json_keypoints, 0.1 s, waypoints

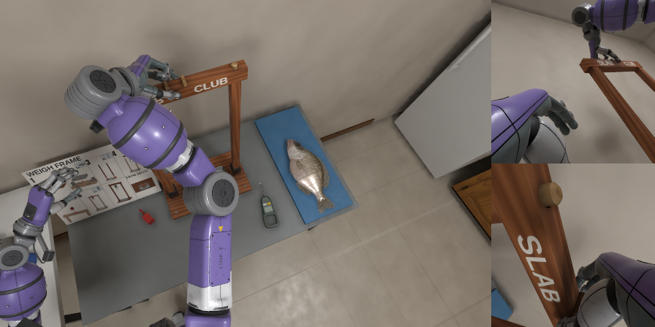R 559 -316 1417, -5 -72 -69, 100 -2 -6, 28, tips 18 28 126, 25 72 125, 4 72 124, -10 41 66. L 523 31 1201, 57 -69 -44, -32 31 -90, 59, tips 15 -9 125, 23 -84 125, 7 -84 125, -10 -40 66. Base. Camera 106 -298 1946, 36 -18 -92, -38 -93 3
{"right": {"points": [565.8, -229.1, 1499.7, 535.1, -315.4, 1418.6, 583.3, -316.4, 1415.8], "thumb": [18.3, 28.4, 125.8], "index": [24.6, 72.0, 125.3], "middle": [4.3, 71.6, 124.4], "ring": [-10.0, 40.6, 66.1]}, "left": {"points": [454.5, 113.9, 1253.8, 509.9, 42.8, 1165.3, 535.4, 18.4, 1236.2], "thumb": [15.4, -9.5, 124.6], "index": [23.2, -83.8, 125.4], "middle": [6.7, -83.5, 125.4], "ring": [-10.1, -40.3, 66.0]}, "base": [0.0, 0.0, 0.000]}

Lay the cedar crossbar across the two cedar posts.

{"right": {"points": [566.9, -217.6, 1526.9, 534.1, -304.0, 1445.8, 587.1, -305.1, 1442.9], "thumb": [18.3, 25.0, 125.3], "index": [24.7, 75.6, 125.3], "middle": [4.3, 75.7, 124.4], "ring": [-10.0, 40.6, 66.3]}, "left": {"points": [454.3, 115.1, 1253.6, 509.7, 43.7, 1165.3, 535.0, 19.4, 1236.2], "thumb": [15.8, -9.0, 124.3], "index": [23.2, -83.6, 125.3], "middle": [6.6, -84.4, 125.3], "ring": [-10.1, -40.2, 66.0]}, "base": [-0.5, -0.5, 0.000]}
